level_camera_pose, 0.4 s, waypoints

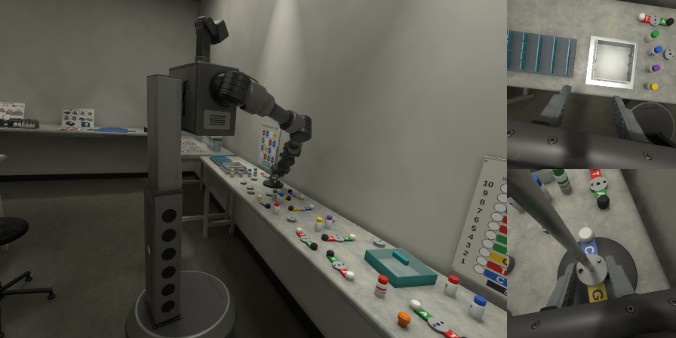R 168 413 1529, -26 74 62, 92 0 39, 41. L -231 186 1817, 34 93 16, 32 4 -95, 58. Base. Camera 467, 2 24 97, 100 -9 0
R542603632474574562592500539041 L442546704534593516532504405058 B500500500

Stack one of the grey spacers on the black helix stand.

R542604632474575561592500539035 L454555683541591502505500400058
